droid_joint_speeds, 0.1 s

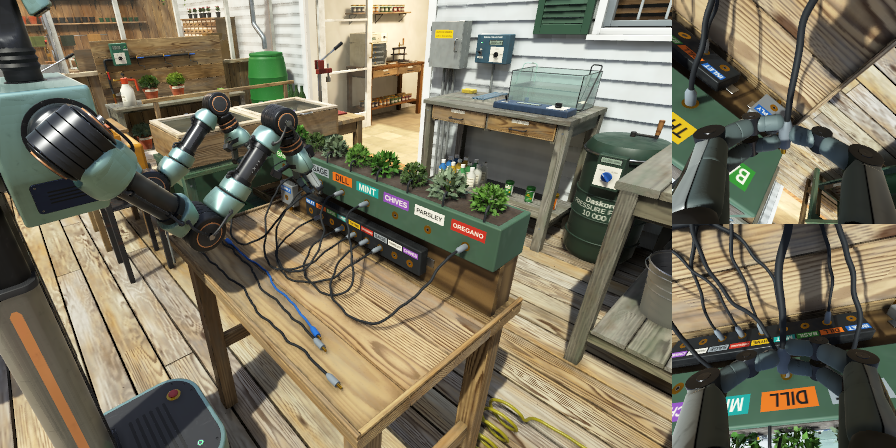R joints 32 -11 104 -13 -113 -86, 597 -188 199, 39 -1 -92, 12 99 4, 5, tips 0 -13 130, 12 9 130, -12 10 132. L joints 32 -12 103 -2 -113 -54, 595 143 190, 36 -16 -92, -49 81 -33, 5, tips 0 13 130, 12 -8 132, -12 -11 132. Torso joints 708. Base. Camera -3 -1005 629, 56 68 -47, 76 -65 -3

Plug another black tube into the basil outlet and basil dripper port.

[0.19, -0.11, -0.50, -0.02, 0.04, -0.34, 1.00, 0.000, 0.000, 0.000, 0.000, 0.000, 0.000, 0.000, 0.000, 0.000, 0.20, -0.11, -0.35, -0.21, 0.03, -0.55, 1.00, 0.000, 0.000, 0.000, 0.000, 0.000, 0.000, 0.000, 0.000, 0.000, -0.001, 0.000, 0.000, 0.00]
